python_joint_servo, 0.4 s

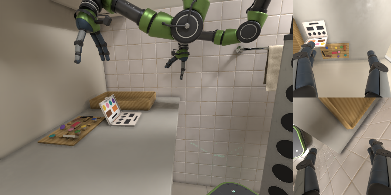R joints -25 11 91 15 -111 24, 524 16 1010, 43 18 -88, 90 -1 43, 126, tips 0 -75 146, 12 74 147, -12 74 147. L joints 45 11 110 -42 -108 -117, 342 575 1126, 0 0 -100, -59 81 0, 126, tips 0 75 145, 12 -74 147, -12 -74 147. Torso joints 825. Base. Camera -248 741 1130, 81 -52 -26, -56 -83 -5
right.servo_j([-0.442, 0.193, 1.583, 0.263, -1.930, 0.425])
right.gripper.move(0.126)
right.move_thumb(0.000, -0.075, 0.146)
right.move_index(0.012, 0.074, 0.147)
right.move_middle(-0.012, 0.074, 0.147)
left.servo_j([0.777, 0.194, 1.921, -0.735, -1.889, -2.043])
left.gripper.move(0.126)
left.move_thumb(0.000, 0.075, 0.145)
left.move_index(0.012, -0.074, 0.147)
left.move_middle(-0.012, -0.074, 0.147)
torso.move(0.825)
base.move(0.000, 0.000, 0.000)

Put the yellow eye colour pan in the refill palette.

right.servo_j([-0.431, 0.076, 1.755, 0.242, -1.932, 0.394])
